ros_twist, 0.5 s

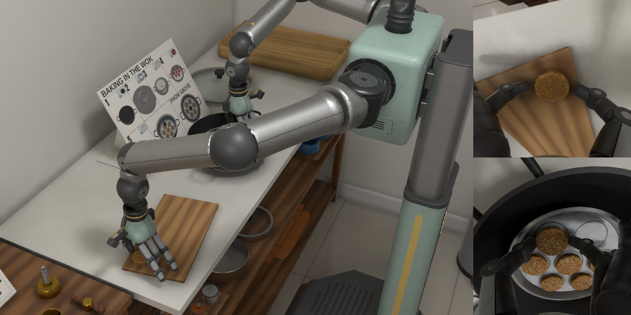R 503 -20 63, -5 2 -100, -89 46 5, 42, tips 0 -31 145, 23 91 138, 0 29 147, -23 91 138. L 500 560 20, 0 0 -100, 97 -25 0, 57, tips 0 38 135, 23 -103 129, 0 -37 137, -23 -102 129. Base. Camera -202 1440 1150, 35 -72 -59, -89 -45 1

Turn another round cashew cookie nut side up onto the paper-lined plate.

right_twist: {linear: {x: 0.000, y: 0.000, z: 0.000}, angular: {x: 0.00, y: 0.00, z: 0.00}}
right_gripper: {position: 0.044}
right_thumb: {thumb_x: 0.000, thumb_y: -0.009, thumb_z: 0.001}
right_index: {index_x: 0.000, index_y: 0.000, index_z: 0.000}
right_middle: {middle_x: 0.000, middle_y: 0.013, middle_z: 0.003}
right_ring: {ring_x: 0.000, ring_y: 0.000, ring_z: 0.000}
left_twist: {linear: {x: 0.001, y: 0.000, z: -0.002}, angular: {x: 0.00, y: 0.00, z: 0.00}}
left_gripper: {position: 0.035}
left_thumb: {thumb_x: 0.000, thumb_y: -0.024, thumb_z: -0.012}
left_index: {index_x: 0.000, index_y: 0.000, index_z: 0.000}
left_middle: {middle_x: 0.000, middle_y: 0.025, middle_z: -0.013}
left_ring: {ring_x: 0.000, ring_y: 0.000, ring_z: 0.000}
cmd_vel: {linear: {x: 0.000, y: 0.000}, angular: {z: 0.000}}
